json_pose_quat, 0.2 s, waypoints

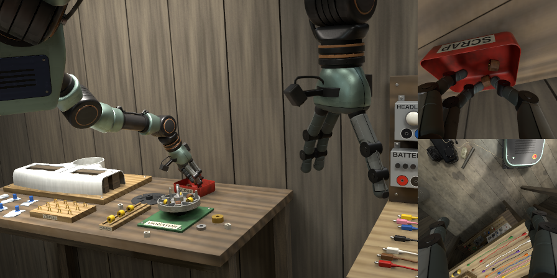R 447 -431 1121, 0 0 -100, 0 100 0, 126, tips 0 -75 146, 12 74 147, -12 74 147. L 593 569 837, 45 14 -88, -22 97 3, 24, tips 0 14 146, 12 -41 146, -12 -13 148. Base. Camera 28 -981 1323, 37 91 -21, 92 -39 -7
{"right": {"position": [0.447, -0.431, 1.121], "rotation": [0.001, 0.000, -1.000, 0.000], "gripper": 0.126, "thumb": [0.000, -0.075, 0.146], "index": [0.012, 0.074, 0.147], "middle": [-0.012, 0.074, 0.147]}, "left": {"position": [0.593, 0.569, 0.837], "rotation": [0.240, -0.105, 0.964, 0.044], "gripper": 0.024, "thumb": [0.000, 0.014, 0.146], "index": [0.012, -0.041, 0.146], "middle": [-0.012, -0.013, 0.148]}, "base": [0.000, 0.000, 0.000]}

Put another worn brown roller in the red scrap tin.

{"right": {"rotation": [0.000, 0.000, -1.000, 0.000]}, "left": {"position": [0.593, 0.570, 0.835], "rotation": [0.241, -0.105, 0.964, 0.045], "gripper": 0.009, "thumb": [0.000, 0.012, 0.146], "middle": [-0.012, -0.009, 0.147]}}
